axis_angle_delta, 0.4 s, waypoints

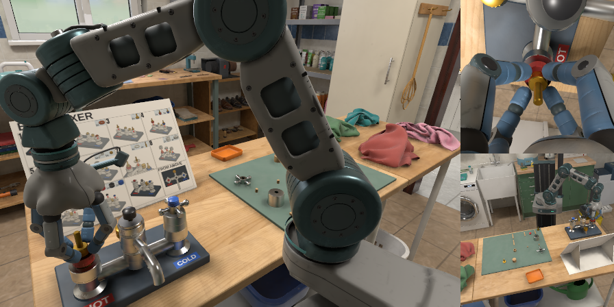R 359 455 128, 0 0 -100, -96 29 0, 26, tips 0 -22 156, 22 0 157, 0 22 157, -24 0 157. Base. Camera -80 326 478, 87 -28 -41, -30 -95 2

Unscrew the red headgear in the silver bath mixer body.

position: 0.0 -0.1 0.0; rotation: 0.00 0.00 -1.00 54.1; gripper: 2.8; thumb: 0.0 -0.2 0.1; index: 0.3 0.0 0.0; middle: 0.0 0.2 0.0; ring: 0.0 0.0 0.0
base: 0.0 0.0 0.0
